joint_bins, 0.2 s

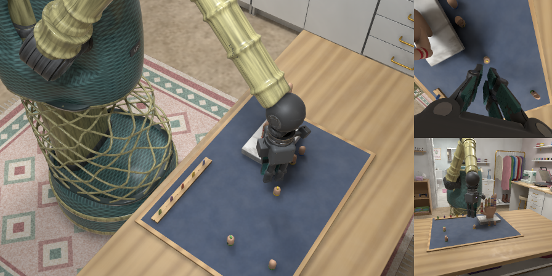R joints 146 -9 -12 100 18 -51 127, 756 -260 109, -1 -1 -100, 59 -81 0, 13. Torso joints 464. Camera 911 -982 1168, -26 56 -79, 90 43 1

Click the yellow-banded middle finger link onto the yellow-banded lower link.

121 128 126 129 132 134 132 30 128
